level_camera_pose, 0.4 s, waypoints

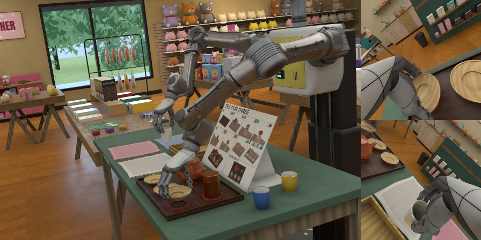R -118 437 1825, -1 100 -1, -77 -1 -64, 49, tips 13 16 134, 25 79 135, 7 83 135, -10 76 131. L -73 527 1259, -3 100 -1, 83 3 56, 93, tips 9 6 134, 25 -103 135, 7 -104 136, -11 -100 131. Base. Camera 593, -2 21 98, 99 11 0
R471609706499600499423499436049t500500500i500500500m500500500r500500500 L482632565497600499583503556093t500500500i500500500m500500500r500500500 B500500500

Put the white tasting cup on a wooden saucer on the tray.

R471609706499600500423499436034t499518497i499491498m500493498r500498500 L482635565498600496583503556078t496492501i500504501m499502500r500501500
